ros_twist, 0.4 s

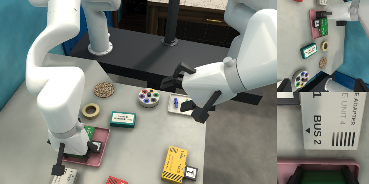R 674 -142 28, -1 0 -100, 13 -99 0, 59. L 530 122 237, 3 -78 -63, 0 -63 78, 89. Camera 961 149 719, -64 -19 -75, -29 96 0

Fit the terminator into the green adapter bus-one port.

right_twist: {linear: {x: 0.000, y: 0.000, z: 0.005}, angular: {x: 0.00, y: -0.01, z: 0.00}}
right_gripper: {position: 0.070}
left_twist: {linear: {x: 0.000, y: 0.000, z: 0.000}, angular: {x: 0.00, y: 0.00, z: 0.00}}
left_gripper: {position: 0.089}
